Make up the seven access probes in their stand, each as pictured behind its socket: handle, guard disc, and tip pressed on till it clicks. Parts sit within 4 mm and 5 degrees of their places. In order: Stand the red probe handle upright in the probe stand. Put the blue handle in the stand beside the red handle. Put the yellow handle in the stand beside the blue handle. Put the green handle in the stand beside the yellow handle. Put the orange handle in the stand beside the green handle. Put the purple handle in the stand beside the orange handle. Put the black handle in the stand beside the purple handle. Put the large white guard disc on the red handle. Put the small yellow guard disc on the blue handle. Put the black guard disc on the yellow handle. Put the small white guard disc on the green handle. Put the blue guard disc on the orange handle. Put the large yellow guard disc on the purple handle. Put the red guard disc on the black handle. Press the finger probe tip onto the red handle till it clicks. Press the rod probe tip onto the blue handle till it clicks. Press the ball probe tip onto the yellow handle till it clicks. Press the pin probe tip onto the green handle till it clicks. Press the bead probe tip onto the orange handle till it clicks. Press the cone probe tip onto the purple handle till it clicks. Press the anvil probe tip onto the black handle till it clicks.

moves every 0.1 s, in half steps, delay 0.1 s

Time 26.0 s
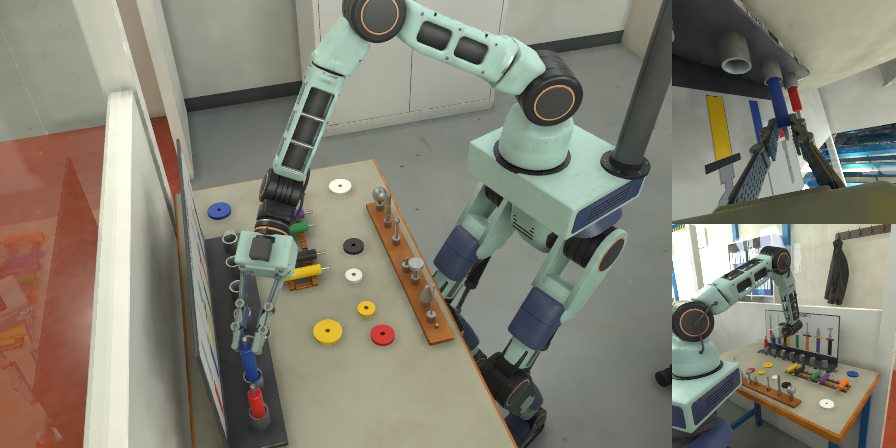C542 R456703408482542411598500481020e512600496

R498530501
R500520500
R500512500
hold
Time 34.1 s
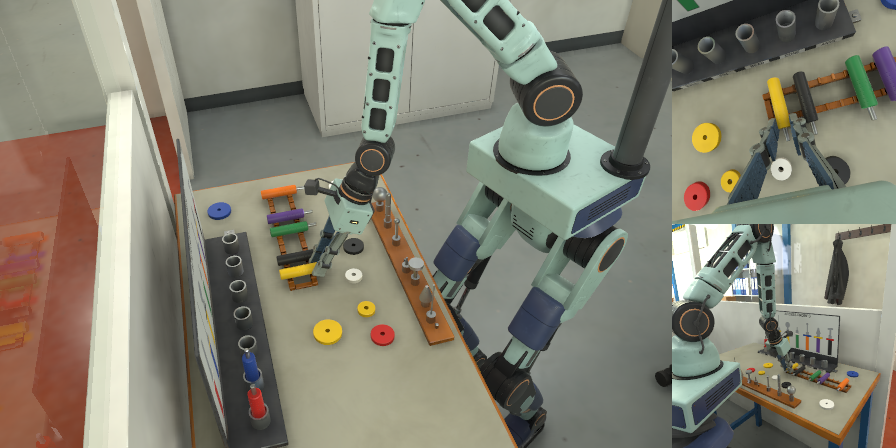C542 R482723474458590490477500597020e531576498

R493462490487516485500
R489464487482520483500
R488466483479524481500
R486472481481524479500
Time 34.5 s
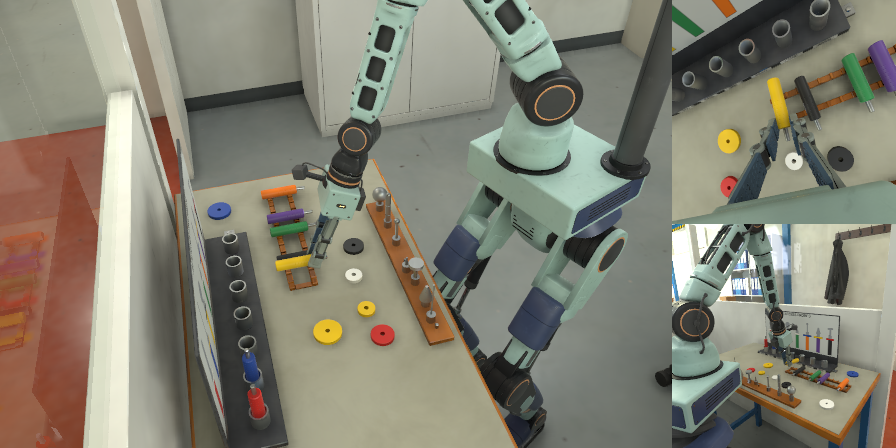C542 R481714471467593485490512599020e538571497

R485474478481524479500
R484476476479524479500
R485478478479524479500
R483480478479524479500
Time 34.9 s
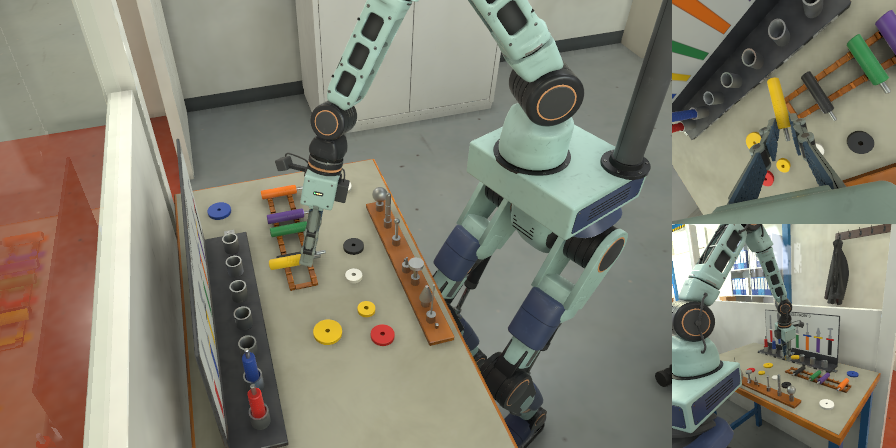C542 R478709467479595475512527595020e540569495

R482482476481524479500
R481482474481524479500e484514495
R481484473479524479500e482516497
R481486474479524479500e478516505
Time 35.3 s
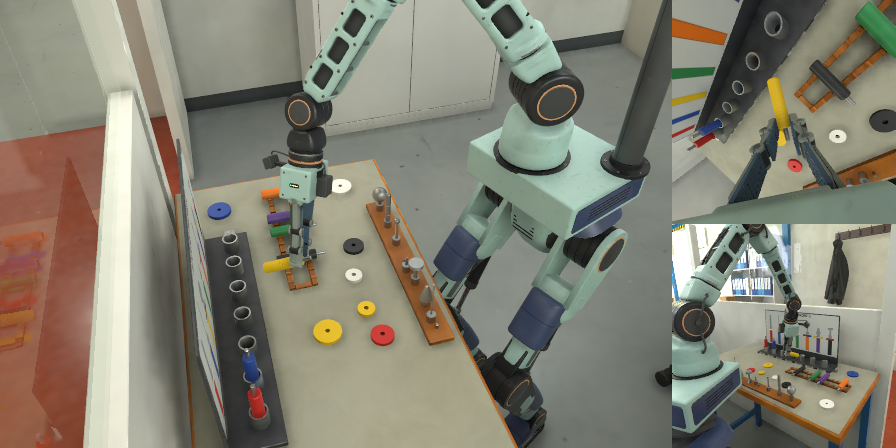C542 R474705461489593464534538586020e537572495

R482486476479526479500
R483488474481526479500
R481490473481524479500
R481490473479524479500
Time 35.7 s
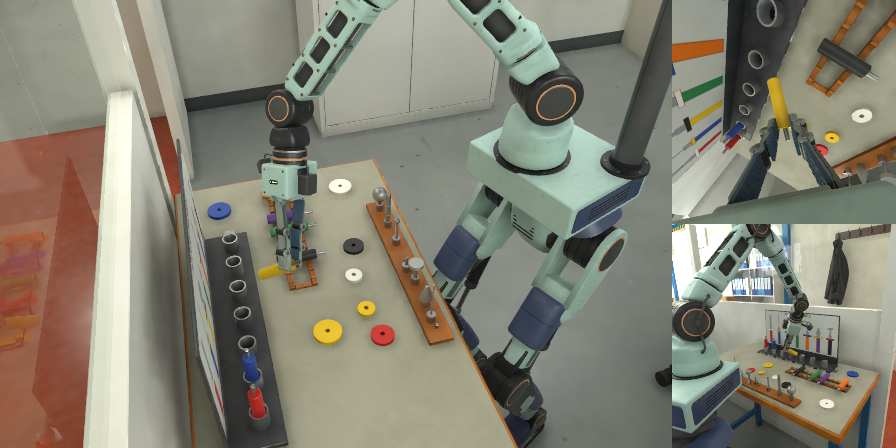C542 R470702456495587452556542571020e532575496

R481490474479524479500
R483490474479524481500
R485492471479524479500
R483492472481524479500
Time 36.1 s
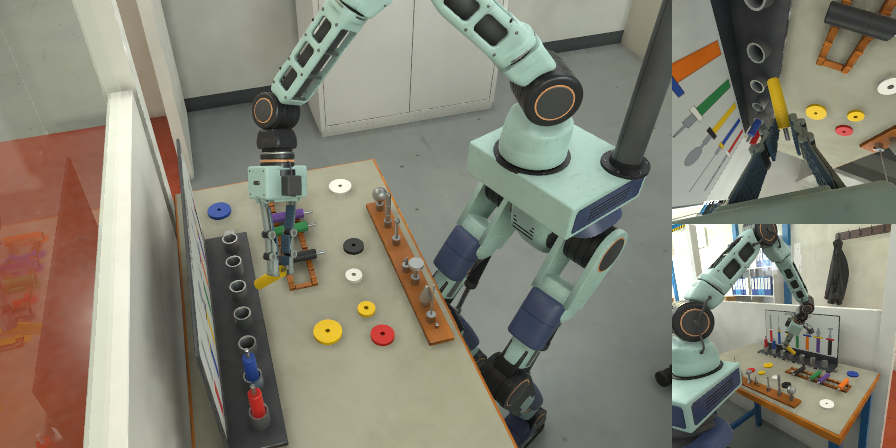C542 R466700450498579439574542553020e527580498

R481492473481524479500
R483494472481526479500
R483494472479526479500
R483494472479524479500
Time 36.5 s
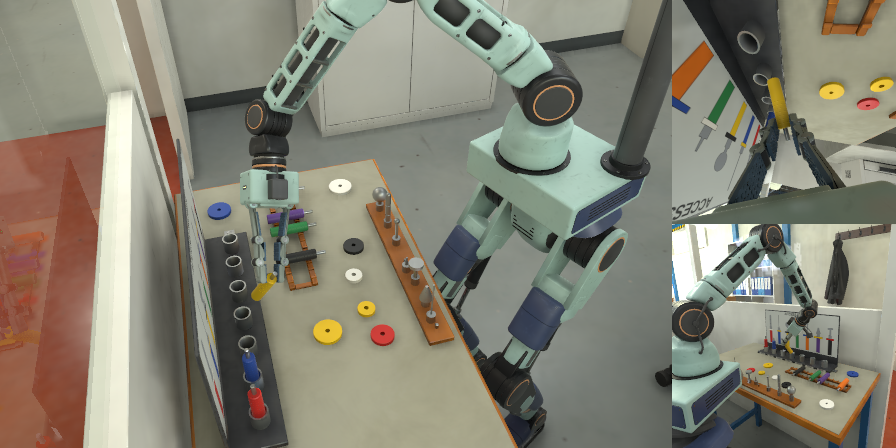C542 R462699444498570428588535532020e523585500

R483496472479524479500
R485498471481524479500
R485496471481524479500
R484498469481524479500
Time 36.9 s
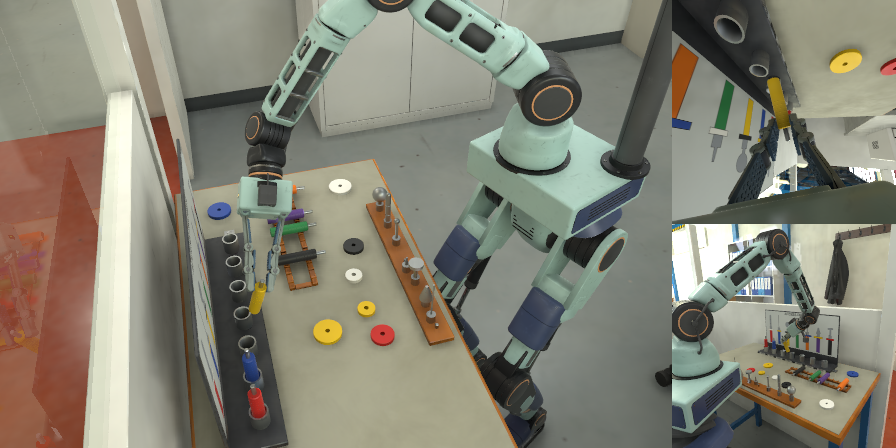C542 R458698437495558419597523510020e519590502

R482498470481524479500
R483500474481524481500
R486500475482522483500
R488502476485518486500
